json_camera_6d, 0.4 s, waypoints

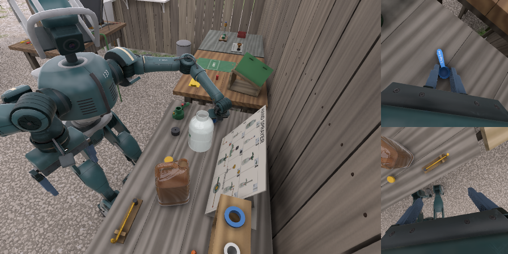R -311 124 516, -3 74 68, -51 57 -64, 110. L 139 -43 1129, -11 30 95, 98 -12 16, 26. Base. Camera 746, 3 -74 -68
{"right": {"position": [-0.311, 0.124, 0.516], "rotation": [0.857, 0.369, -0.360, -0.515, 0.568, -0.642], "gripper": 0.110}, "left": {"position": [0.139, -0.043, 1.129], "rotation": [-0.159, -0.946, 0.283, 0.981, -0.118, 0.157], "gripper": 0.026}, "base": [0.000, 0.000, 0.000]}

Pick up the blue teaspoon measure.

{"right": {"position": [-0.311, 0.124, 0.516], "rotation": [0.857, 0.369, -0.360, -0.515, 0.568, -0.642], "gripper": 0.110}, "left": {"position": [0.139, -0.043, 1.130], "rotation": [-0.159, -0.945, 0.284, 0.981, -0.118, 0.157], "gripper": 0.041}, "base": [0.000, 0.000, 0.000]}
